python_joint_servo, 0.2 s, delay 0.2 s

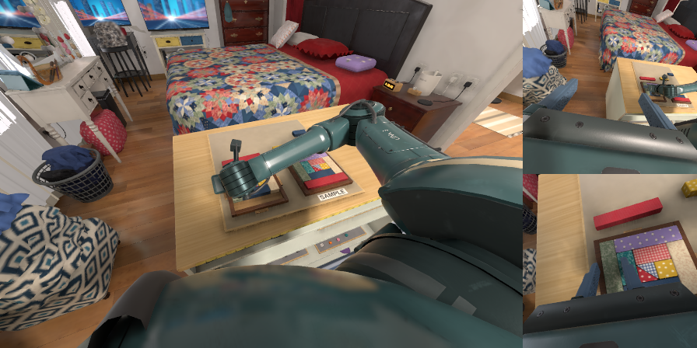R joints 79 40 -100 126 -148 91 103, 459 -145 848, 65 -14 -74, -21 -98 0, 39. L joints 32 77 62 142 -59 105 42, 223 295 1209, 85 -29 -45, -33 -94 -1, 110. Torso joints 326. Base. Head -30 46. Camera 99 -40 1255, 60 -35 -72, -50 -87 0
right.servo_j([1.384, 0.692, -1.742, 2.203, -2.578, 1.584, 1.805])
right.gripper.move(0.039)
left.servo_j([0.556, 1.352, 1.087, 2.477, -1.037, 1.826, 0.738])
left.gripper.move(0.110)
torso.move(0.326)
base.move(0.000, 0.000, 0.000)
head.move(-0.521, 0.800)

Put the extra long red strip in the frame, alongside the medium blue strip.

right.servo_j([1.434, 0.819, -1.734, 2.237, -2.550, 1.405, 1.607])
right.gripper.move(0.046)
left.servo_j([0.556, 1.351, 1.087, 2.478, -1.037, 1.827, 0.738])
head.move(-0.520, 0.800)
